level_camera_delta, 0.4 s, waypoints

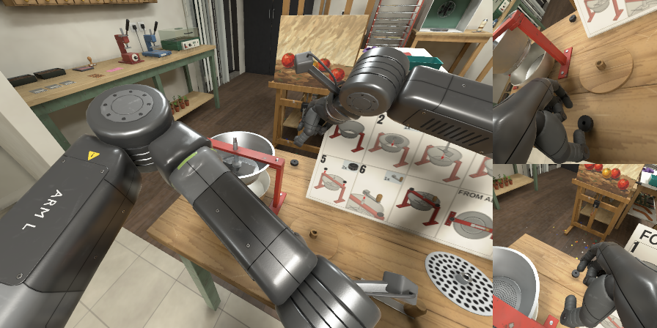R 122 264 414, -40 91 14, 33 0 95, 25, tips 16 19 107, 17 74 108, 7 43 74, -10 40 66, -22 39 60. L 78 418 154, 0 100 0, 5 0 -100, 23, tips 17 -21 107, 16 -74 108, 6 -44 74, -10 -40 66, -21 -39 60. Base. Camera 1279, -2 65 76, 100 2 0

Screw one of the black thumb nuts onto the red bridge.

R498500501500500500501t500500500i499500500m500500500r500500500l500500500 L499501502500500500499t500500500i500500500m500500500r500500499l500500499
